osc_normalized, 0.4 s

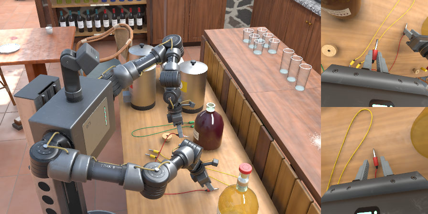R 602 123 41, 44 24 -87, 47 -88 0, 35. L 421 279 174, 26 -12 -96, 33 -92 20, 14. Base. Camera 692 -951 1180, -24 79 -56, 96 29 0

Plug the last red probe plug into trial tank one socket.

[0.000, -0.001, -0.118, 0.002, -0.012, -0.010, 0.37, 0.000, 0.000, 0.000, 0.000, 0.000, 0.000, 1.00, 0.000, 0.000, 0.000]
